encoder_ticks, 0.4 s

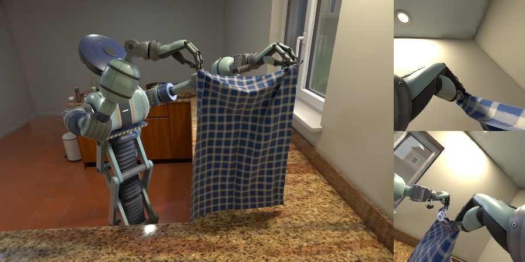R joints 96 11 -32 78 54 -70 13, 648 9 647, 55 44 -71, 54 46 71, 0, tips 16 39 126, 20 52 126, 8 50 127, -12 47 121. L joints 112 21 -89 40 20 -21 69, 874 246 644, 92 2 -38, -38 0 -93, 0, tips 14 -40 125, 23 -51 126, 4 -49 125, -13 -47 122. Torso joints 507. Camera 1242 -621 771, -64 66 -39, 73 68 -3
3144,2170,1683,2935,2658,1255,2196,0,16,39,126,20,52,126,8,50,127,-12,47,121,3321,2290,1040,2499,2272,1810,2838,0,14,-40,125,23,-51,126,4,-49,125,-13,-47,122,507

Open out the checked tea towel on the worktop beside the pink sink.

3144,2170,1683,2935,2658,1255,2196,0,19,77,107,19,33,116,5,38,120,-12,47,121,3321,2291,1040,2500,2272,1810,2839,0,19,-76,107,18,-29,115,4,-40,121,-13,-47,122,507
